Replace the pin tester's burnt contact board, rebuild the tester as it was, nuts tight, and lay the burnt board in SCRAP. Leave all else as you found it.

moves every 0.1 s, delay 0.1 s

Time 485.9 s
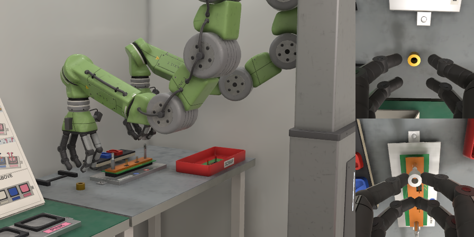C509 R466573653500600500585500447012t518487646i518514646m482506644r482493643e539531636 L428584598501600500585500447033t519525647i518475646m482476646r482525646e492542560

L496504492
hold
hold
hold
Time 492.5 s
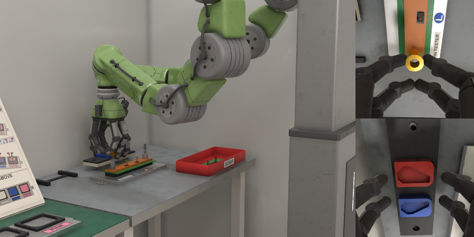C509 R440591671500600500585500448070t518457647i518543647m482543647r482457647e513523647 L446578619500600500585500447018t519517646i518483646m482493642r482508642e497537566

R502506499t500508500i500492500m500492500r500508500 L501518499
R501501499t500512500i500488500m500488500r500512500 L501519499
Rt500503500i500496500m500495500r500505500 L501516499
Rt500505499i500491499m500491499r500508499 L501510499t500493497i500509497
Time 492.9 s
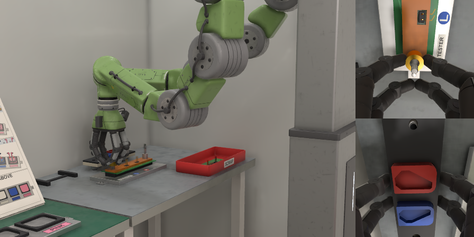C509 R440594671499600500585500448056t518465647i518536647m482536647r482464647e513524647 L446586619500600500585500447018t519517646i518483646m482493642r482508642e498540565

Rt500509498i500486497m500486497r500513497 L501504500t500498499i500503499r500499500
L501501500t500501500i500499500m500499500r500501500
Lt500501500i500499500m500498500
Ri500488498 Lt500502500i500498500m500497500r500502500
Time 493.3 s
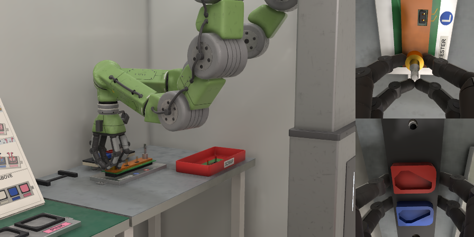C509 R440594671499600500585500448054t518465647i518535647m482535646r482465647e513524647 L446588620500600500585500447020t519518646i518481646m482493642r482508643e499541565

Lt500503500i500498500m500497500r500503500
Lt500506500i500495500m500492501r500508501
L501499499i500495500m500488503r500511503
Lm500488503r500511503
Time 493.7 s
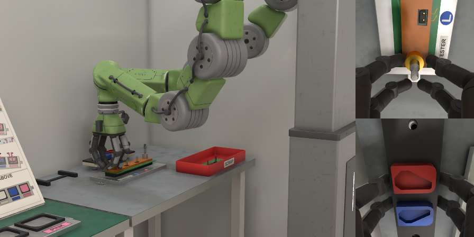C509 R439594671499600500585500448054t518465647i518535647m482535646r482465647e513524647 L446588620500600500585500447029t519523647i518478646m482487643r482513643e499541565

Lr500508502
Lm500495501r500505501
Lm500497501r500503501
Lr500502501
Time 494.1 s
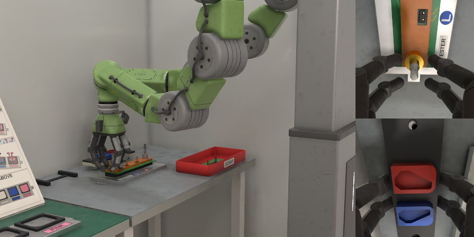C509 R439594671499600500585500448054t518465647i518535647m482535646r482465647e513524647 L446588619500600500585500447033t519525646i518475646m482476646r482523646e499541565

hold
Lr500501500
Rt500511498i500485497m500484497r500515497 L501498500
R501495500t500518495i500475493m500474493r500525493 L501493500
R501492499t500521494i500471491m500471491r500529491 L501486499t500503500i500497500m500497500r500503500
R503485497 L501477499
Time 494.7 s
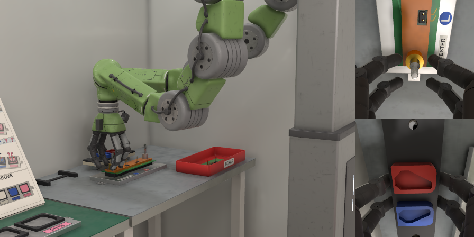C509 R439593671499600500585500448053t518466646i518535646m482535646r482465646e513524647 L446586620500600500585500447033t519525646i518475646m482476646r482525646e498541565

R505480493m500470492 L499471496
R508477488 L489474480
R512478482 L477481463
R515480476 L473486456
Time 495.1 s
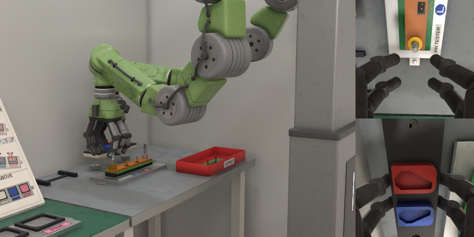C509 R442586668499600500585501448053t518466646i518535646m482535646r482466646e516525645 L443576614500600500585500447039t519527647i518472646m482473646r482527647e497538565

R517481471 L476488460
R519481469 L483491471
R520481469500500499500 L490494482
R520482470 L496497492
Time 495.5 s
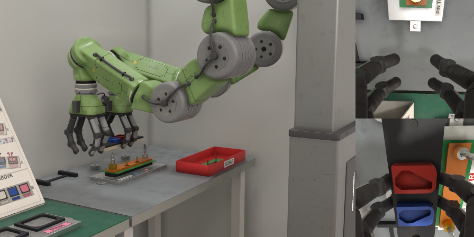C509 R449578656499600500585501448053t518466646i518535646m482535646r482466646e523529640 L433572600500600501585500447039t519527647i518472646m482473646r482528647e495535560

R519483470
R517487473
R514492478
R511500483
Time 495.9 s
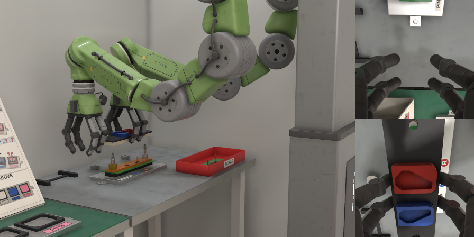C509 R456572644499600500585501448053t518466646i518535646m482535646r482466646e529531634 L433572599500600500585500447039t519527647i518472646m482473646r482528647e494535560

R508505489
R505508493
R502507497
R501504499
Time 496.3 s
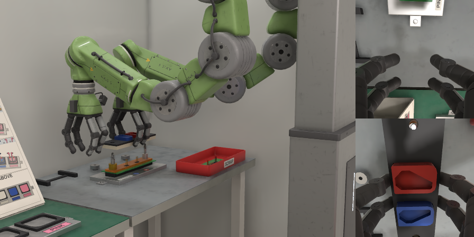C509 R458574640500600500585500448053t518466646i518535646m482535646r482466646e533532632 L433572599500600500585500447039t519527647i518472646m482473646r482528647e494535560

hold
R501499500 L501499499
Re499501500 Le502490499
hold
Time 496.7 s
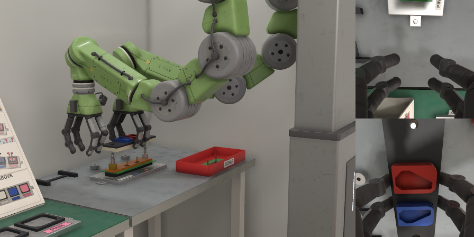C509 R458576640500600500585500448053t518466646i518535646m482535646r482466646e533533632 L433572599500600500585500447039t519527647i518472646m482473646r482528647e494535560

hold
hold
R501501500
R501504500
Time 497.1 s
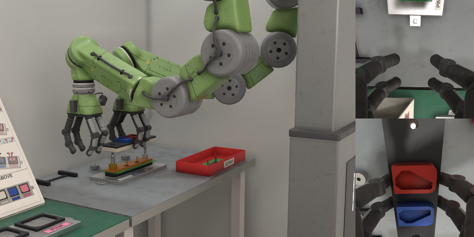C509 R458576640500600500585500448053t518466646i518535646m482535646r482466646e533533632 L433572599500600500585500447039t519527647i518472646m482473646r482528647e495532559

R501506500
R501507500
R501510500
R501513500
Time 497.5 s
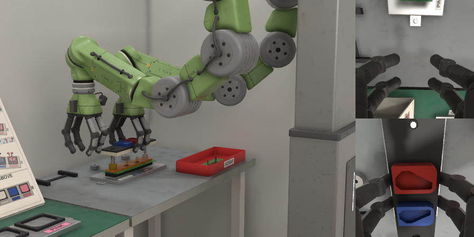C509 R458579640500600500585500448053t518466646i518535646m482535646r482466646e533534632 L433572599500600500585500447039t519527647i518472646m482473646r482528647e495532559

R501513500
R501512500
R502509500
R501506499t500515496i500478494m500477494r500522495
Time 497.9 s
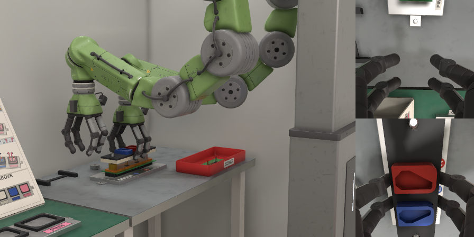C509 R458585640500600500585500447053t518466646i518535646m482535646r482466646e534536632 L433572599500600500585500447039t519527647i518472646m482473646r482528647e495532559

Rt500505499i500492499m500492499r500508499
R501500500t500499500i500501500m500501500r500499500
Rt500499500i500501500m500501500r500499500
Rt500499500i500502500m500501500r500499500
Rt500498500i500502500m500502500r500498500
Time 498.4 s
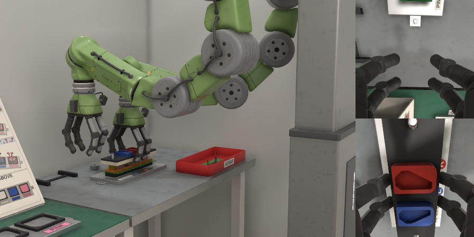C509 R458586640500600500585500448057t518464646i518537646m482537646r482463646e534537632 L433572599500600500585500447039t519527647i518472646m482473646r482528647e495532559

Rt500495500i500505500m500505500r500495500
Rt500495500m500505500r500495500
hold
hold
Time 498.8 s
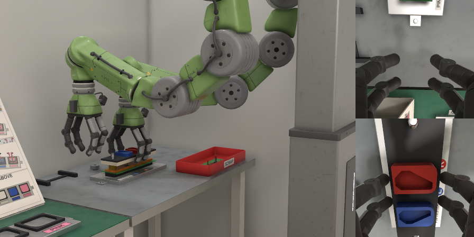C509 R458586640500600500585500448066t518459646i518541646m482541646r482459646e534537632 L433572599500600500585500447039t519527647i518472646m482473646r482528647e495532559

hold
hold
R501491500
R501482500t500503500i500497500m500497500r500503500
R501471499500501500500t500509500i500492500m500491500r500509500
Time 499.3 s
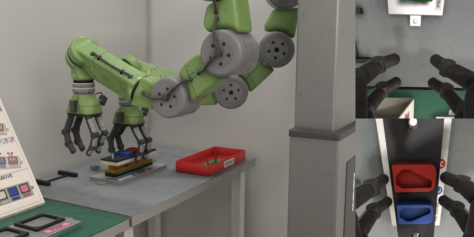C509 R458584640500600500585500448067t518458646i518542646m482542646r482458646e534536632 L433572599500600500585500447039t519527647i518472646m482473646r482528647e495532559

R502466502500499500500t500512500i500488500m500488500r500512500 L501499501
R500472514500489500500t500511500i500489500m500488500r500511500 L501500508500501500500
R498484528500478500500t500505499i500492499m500492499r500508499 L500502517500502500500
R497495539500470499500t500501500i500499500m500499500r500501500 L498505532500503500500
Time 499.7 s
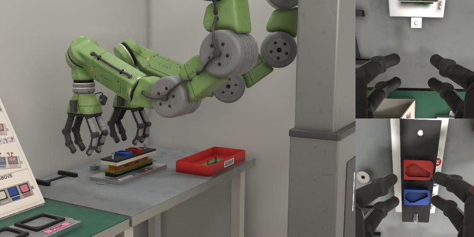C509 R458572644499600500590501456043t518471646i518530646m482530646r482470646e532532633 L433572601500600500584500446039t519527647i518472646m482473646r482528647e495532560

R496501543500466500500t500502500i500496500m500496500r500504500 L496507545500504500500
R496504544500465500500t500510498i500485497m500485497r500514497 L495509553500505500500
R496507544501465500500t500501500i500497500m500497500r500503500 L496509555501505501500
R497512542501466501500i500503501m500504501r500496501e493489517 L496511555501505501500e491498518
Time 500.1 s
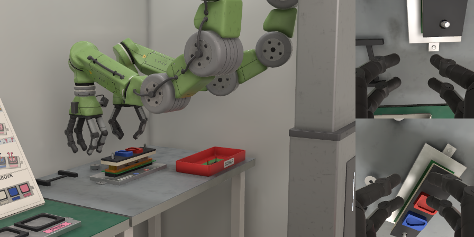C509 R456573661500600499600500503028t518477645i518521645m482520645r482479645e529528640 L430576619501600499581499441039t519527647i518472646m482473646r482528647e488531569

R498518539501468501500t500495502r500493502e493493517 L497514553501505501500e484489534
R498521537501469501500e492494517 L496516552500505500500
R497520535501472501500i500502500 L496515549501505500500
R497515527500478501500 L497512537502504500500
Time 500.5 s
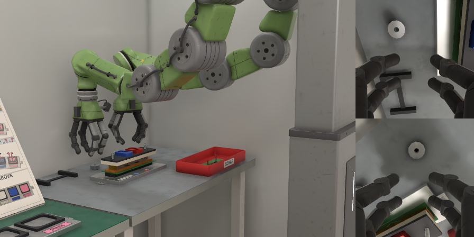C509 R454581678500600500588500547038t518472647i518527647m482527647r482473647e526525647 L428582641500600498577499436039t519527647i518472646m482473646r482528647e481526584

R499509516500486500500 L499507523
R501504506501493500500 L500503510501501501500
L501500502
hold
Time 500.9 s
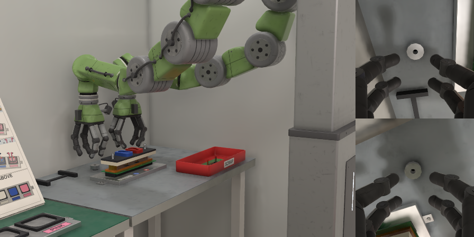C509 R453585685500600500578500562039t518472647i518527647m482527647r482473647e523523651 L427585650500600499575499433039t519527647i518472646m482473646r482528647e478521592

hold
R500499500
hold
L500500499
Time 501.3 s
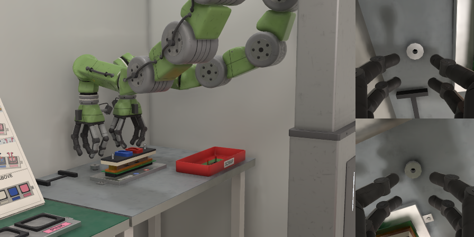C509 R453585685500600500578500562039t518472647i518528647m482527647r482473647e523523651 L427585650500600500575500433039t519527647i518472646m482473646r482528647e478521592

hold
hold
hold
R501505498 L501504498
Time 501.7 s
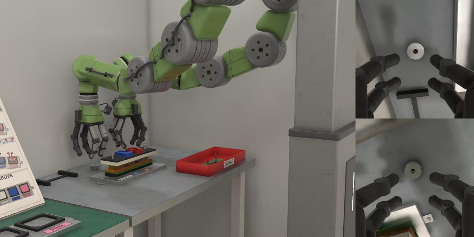C509 R453585685500600500578500562039t518472647i518528647m482527647r482473647e523523651 L427585650500600500575500433039t519527647i518472646m482473646r482528647e478521592

R501512498 L501511498
R501520497 L501519498
R501523497 L501523499501500500500
R501521497 L501520498
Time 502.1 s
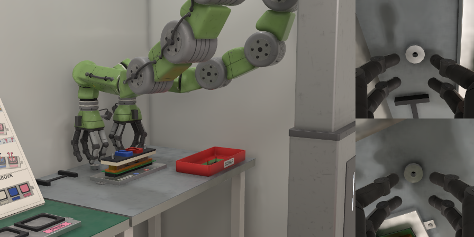C509 R453591684500600500579500562039t518472647i518528647m482527647r482473647e523525651 L427591650500600499575500433039t519527647i518472646m482473646r482528647e478522592

R501513499 L500513498
R501505499 L501505499
hold
R501499499
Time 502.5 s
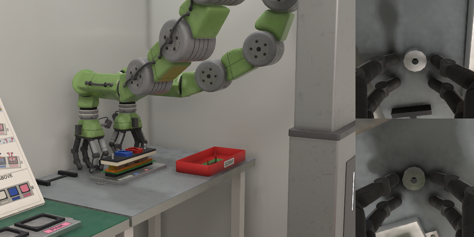C509 R453596684500600500579500562039t518472647i518528647m482527647r482473647e523526650 L427596650500600500575500433039t519527647i518472646m482473646r482528647e477523592

Rt500504500i500497500m500497500r500503500 Lt500497500i500502500m500502500r500497500
Rt500509500i500492500m500492500r500505500 Lt500492500i500508500m500508500r500492500
Rt500506500i500490500m500493500r500505500 Lt500499500i500502500m500502500r500498500
Rt500506500i500495500m500495500r500505500 Lt500495499i500508498m500507498r500493498
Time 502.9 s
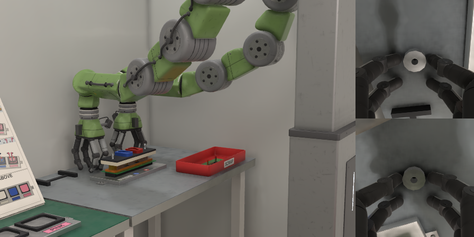C509 R453596684500600500578500562029t518478647i518523647m482523647r482476647e523526650 L427596650500600500575500433030t519522647i518476646m482477646r482523647e478523591

Rt500500499i500500499m500495500r500505500 Lt500496500i500503500m500503500r500496500
Rt501503499i500497499m500498500r500501500 Li500504500m500503500
Rt501506498i500491498m500494498r500505498 Lt500502500i500498501m500503501r500497501
Rt500509497i500486496m500491496r500509496 Lt500498499i500503499m500501500r500498499
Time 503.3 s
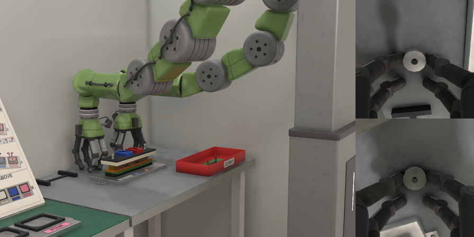C509 R453596684500600500578500562026t518479647i518522647m482518647r482481647e523526650 L427596650500600500575500433027t519521647i518478647m482480646r482519646e478523591

Rt500510497i500484495m500489496r500511496 Lt500494498i500508497m500506498r500494497
Lt500490497i500513496m500510496r500490496
Rt500511497 Lt500490497i500514496m500510496r500491497
Li500514496r500493498
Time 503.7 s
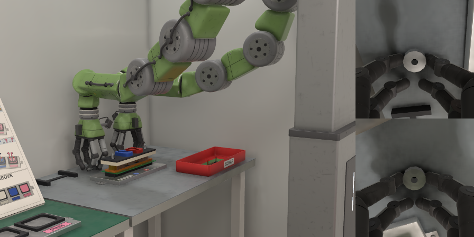C509 R453596684500600500578500562024t519480647i518520646m482507643r482491643e523526650 L427596650500600500575500433025t519520646i518479646m482488644r482511643e478523591

Lm500503499
Lm500501500
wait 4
L501498498
hold
hold
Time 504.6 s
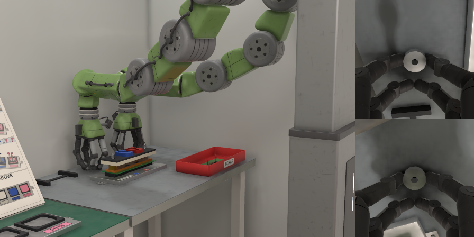C509 R453596684500600500578500562024t519480647i518520646m482507642r482492642e523526650 L427596650500600500575500433025t519520646i518479646m482492642r482507642e478523591

hold
R501495499 L501496499
R501490499 L501491499
R503480496500497500500i501486495 L503484496500498500500
R507472490500493500500i501486495 L506478492500495500500
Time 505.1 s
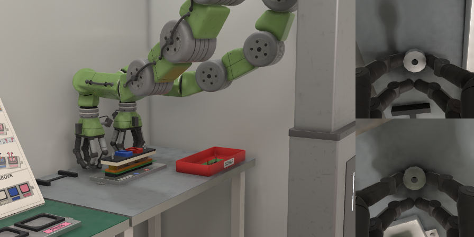C509 R453594684500600500579500562024t519480647i518520646m482507642r482492642e524526650 L427594650500600500575500433025t519520646i518479646m482492642r482507642e478523591

R514466481500486500500i501485495 L511473483500490500500
R520464473500480500500i502485495 L516470475500484500500
R524465468500476500500i502486495 L520470469500480500500
R525468466500474499500i502486495 L521471468499478499500
